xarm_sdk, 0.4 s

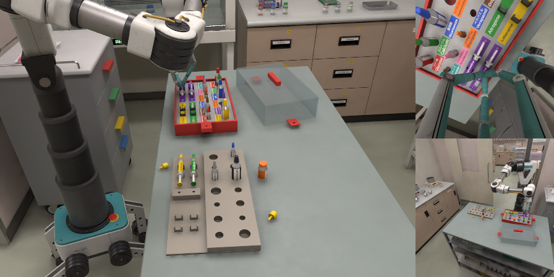R 434 -51 73, 0 0 -100, -96 27 0, 0, tips 0 -5 200, 6 3 201, -6 4 200. Base. Camera 151 -1183 629, 26 78 -57, 94 -34 -4
arm.set_servo_cartesian([433.8, -50.5, 73.1, 179.9, 0.1, -105.7])
arm.set_gripper_position(0)
arm.move_thumb(0.0, -5.4, 200.4)
arm.move_index(5.8, 3.4, 200.5)
arm.move_middle(-6.1, 3.6, 200.4)
base.move(0.0, 0.0, 0.0)

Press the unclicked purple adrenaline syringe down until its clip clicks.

arm.set_servo_cartesian([433.4, -50.2, 56.0, 179.9, 0.1, -105.7])
arm.move_thumb(0.0, 1.6, 198.5)
arm.move_index(-2.4, -1.6, 197.8)
arm.move_middle(1.4, -0.5, 197.5)
base.move(-0.1, -0.1, 0.0)
